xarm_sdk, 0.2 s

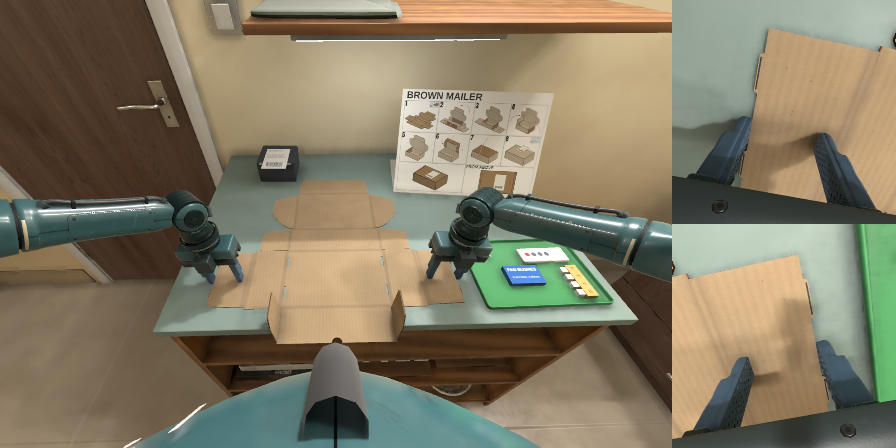R 495 -256 14, 1 5 -100, 1 -100 -5, 57. L 484 257 15, 0 -7 -100, 2 -100 7, 56. Base. Head 0 45. Camera 110 0 562, 71 0 -71, 0 -100 0
right.set_servo_cartesian([495.4, -255.9, 14.2, -176.9, -0.5, 0.5])
right.set_gripper_position(440)
left.set_servo_cartesian([484.5, 256.6, 14.6, 176.2, -0.2, 1.0])
left.set_gripper_position(436)
base.move(0.0, 0.0, 0.0)
head.move(-0.1, 45.0)

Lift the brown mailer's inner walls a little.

right.set_servo_cartesian([494.4, -249.3, 13.2, -175.6, -0.6, 0.6])
right.set_gripper_position(424)
left.set_servo_cartesian([484.5, 253.9, 15.6, 175.8, -0.2, 0.9])
left.set_gripper_position(427)
base.move(0.0, -0.2, 0.0)
head.move(-0.2, 45.0)
